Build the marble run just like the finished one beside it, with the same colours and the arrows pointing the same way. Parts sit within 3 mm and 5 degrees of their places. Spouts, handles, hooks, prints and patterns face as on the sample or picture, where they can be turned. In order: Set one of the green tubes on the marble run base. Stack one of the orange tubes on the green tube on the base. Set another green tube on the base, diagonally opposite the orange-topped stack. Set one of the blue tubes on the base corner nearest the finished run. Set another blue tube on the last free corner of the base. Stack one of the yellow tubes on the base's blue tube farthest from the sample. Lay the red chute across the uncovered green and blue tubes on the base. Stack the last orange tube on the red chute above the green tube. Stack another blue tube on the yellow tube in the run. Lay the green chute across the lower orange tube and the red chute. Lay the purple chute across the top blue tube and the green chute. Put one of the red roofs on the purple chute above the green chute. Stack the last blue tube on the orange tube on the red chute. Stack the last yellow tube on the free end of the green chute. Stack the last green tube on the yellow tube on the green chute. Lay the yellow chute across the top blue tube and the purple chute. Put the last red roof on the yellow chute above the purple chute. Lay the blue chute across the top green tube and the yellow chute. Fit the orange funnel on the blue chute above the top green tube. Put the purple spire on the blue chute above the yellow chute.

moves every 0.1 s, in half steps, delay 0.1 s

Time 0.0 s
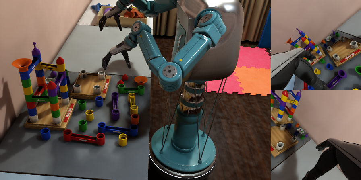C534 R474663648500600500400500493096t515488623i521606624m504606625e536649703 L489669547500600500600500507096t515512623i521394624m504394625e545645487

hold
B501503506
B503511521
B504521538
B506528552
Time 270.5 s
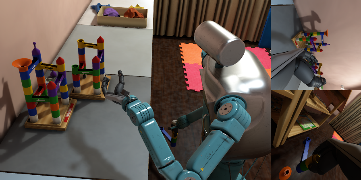C534 R584831604501600500489500599029t515524624i522568625m504570625e639732576 L488647485489458590578440481055t515488624i521418625m505418625e555699400

R500538500e498536499 L500538500e487546498
R500542500e496536499 L500542500e490550497
R498542499e496536499 L500542500e490550497
R497540500e496536499 L502540501e490550497
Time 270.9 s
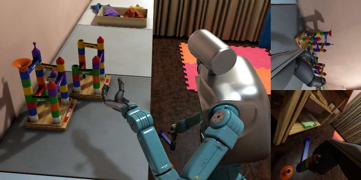C534 R584840604501600500489500599029t515524624i522568625m504570625e638740576 L488656485489459590577439482055t515488624i521418625m505418625e553709400

R499540502499500502500e496536499 L503540500e490548497
R499542502e494536498 L503540500e490550497
R498540499e494536498 L503538500502500501500e488548499
R497534500e497534500 L503532500e486546499
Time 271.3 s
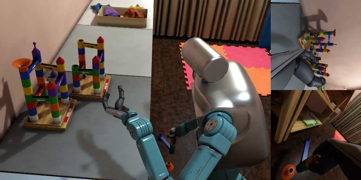C534 R584849604501600500489500599029t515524624i522568625m504570625e637748576 L489665485489459590577439482055t515488624i521418625m505418625e550719399

R497526500e502528501 L503524500e481538498
R497516500e502518501 L503514500499502502500e484526501
R497506500 L503504500
R500502500502500501500 L503498500500500503500
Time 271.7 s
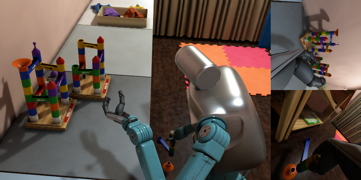C534 R583854604501600500489500599029t515524624i522568625m504570625e637754576 L489670485490458590578440481055t515488624i521418625m505418625e547727399

hold
hold
Rt503523493
hold
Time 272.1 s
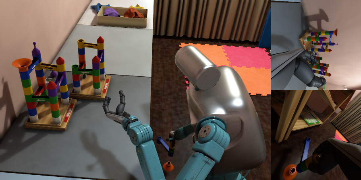C534 R583855604500600500489500599029t515524624i522568625m504570625e636754576 L490670485490458590578441481055t515488624i521418625m505418625e547728399

R500502500
R500512500e492504511
R498524499e482508521
R498540499e467516528
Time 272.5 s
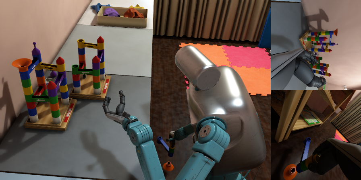C534 R583855604500600500489500599029t516524624i522568625m504569625e636754576 L490670485490458590578441481055t515488624i521418625m505418625e547728399

R498552499503500500500e454522518
R497560500
R497558500
R500550497
